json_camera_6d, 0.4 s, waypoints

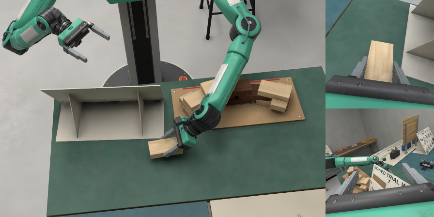R -230 -208 1633, 82 51 -27, -58 68 -45, 110. L 11 138 1746, -70 53 48, -16 -77 62, 59. Base. Camera 1516, -5 -61 -79
{"right": {"position": [-0.230, -0.208, 1.633], "rotation": [0.045, -0.521, -0.852, -0.577, 0.683, -0.448], "gripper": 0.110}, "left": {"position": [0.011, 0.138, 1.746], "rotation": [-0.700, -0.352, -0.621, -0.162, -0.769, 0.618], "gripper": 0.059}, "base": [0.000, 0.000, 0.000]}

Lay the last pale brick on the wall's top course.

{"right": {"position": [-0.230, -0.208, 1.633], "rotation": [0.046, -0.522, -0.852, -0.577, 0.682, -0.449], "gripper": 0.110}, "left": {"position": [0.062, 0.096, 1.717], "rotation": [-0.619, -0.101, -0.779, -0.565, -0.630, 0.532], "gripper": 0.048}, "base": [0.000, 0.000, 0.000]}
